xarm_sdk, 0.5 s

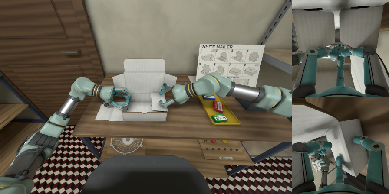R 527 -81 80, 31 70 -64, -71 -27 -64, 55, tips 0 -31 133, 41 21 146, -27 12 132. L 517 86 87, -1 -94 -34, 88 15 -45, 10, tips 0 11 129, 7 -9 129, -14 -9 132. Base. Head 1 42. Camera 106 0 473, 75 1 -67, 1 -100 0
right.set_servo_cartesian([526.6, -81.2, 79.8, -134.9, 24.5, -46.3])
right.set_gripper_position(328)
right.move_thumb(0.0, -31.2, 133.4)
right.move_index(40.8, 21.5, 146.4)
right.move_middle(-26.6, 11.6, 131.7)
left.set_servo_cartesian([517.4, 86.4, 87.5, -127.0, 55.7, 147.5])
left.set_gripper_position(61)
left.move_thumb(0.0, 10.9, 129.2)
left.move_index(7.4, -8.8, 129.4)
left.move_middle(-14.5, -8.5, 131.9)
base.move(0.0, 0.0, 0.0)
head.move(0.6, 41.6)

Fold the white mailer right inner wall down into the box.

right.set_servo_cartesian([526.2, -81.7, 76.7, -134.3, 25.3, -45.6])
right.set_gripper_position(211)
right.move_thumb(0.0, -30.3, 134.3)
right.move_index(30.7, 17.7, 145.2)
right.move_middle(-20.7, 11.7, 130.7)
left.set_servo_cartesian([518.4, 85.7, 74.9, -124.5, 55.0, 149.6])
left.set_gripper_position(104)
left.move_thumb(0.0, 16.7, 132.1)
left.move_index(13.8, -7.8, 132.4)
left.move_middle(-14.5, -8.7, 131.8)
base.move(0.0, -0.1, 0.0)
